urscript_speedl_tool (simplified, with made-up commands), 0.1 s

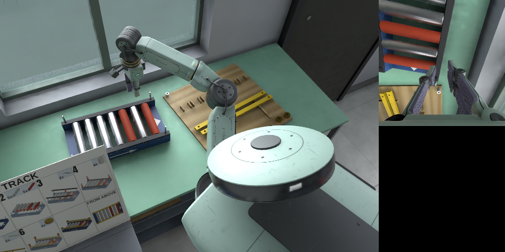R -167 958 852, -1 100 0, -55 0 83, 26. Base. Camera 1083, 4 81 58, 100 -5 0

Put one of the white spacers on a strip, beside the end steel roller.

speedl(in_tool([-0.243, -0.020, 0.002, -0.02, -0.05, -0.10]), a=5)
rq_move(199)
set_base([0.000, 0.000, 0.00])
